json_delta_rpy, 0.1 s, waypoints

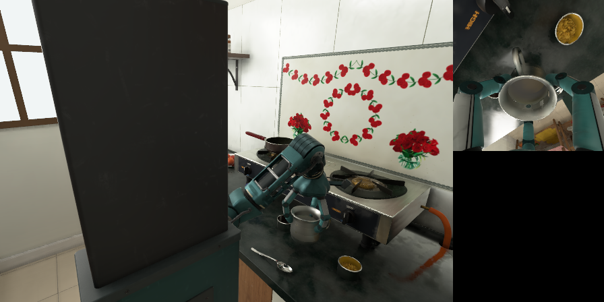R -87 -439 104, 0 0 -100, -28 96 0, 70, tips 0 -42 152, 36 21 152, -40 23 152. Base. Camera -434 101 503, 78 -56 -30, -58 -81 0

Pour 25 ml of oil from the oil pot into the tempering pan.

{"arm": {"position": {"x": -0.1, "y": -0.1, "z": -10.1}, "rotation": {"roll": -0.1, "pitch": -0.1, "yaw": 0.4}, "grip": 0.37, "thumb": {"thumb_x": 0.0, "thumb_y": 24.7, "thumb_z": -7.8}, "index": {"index_x": -31.3, "index_y": -17.6, "index_z": -13.0}, "middle": {"middle_x": 32.8, "middle_y": -18.9, "middle_z": -12.0}}, "base": {"forward": -0.1, "left": 0.0, "turn_left": 0.0}}
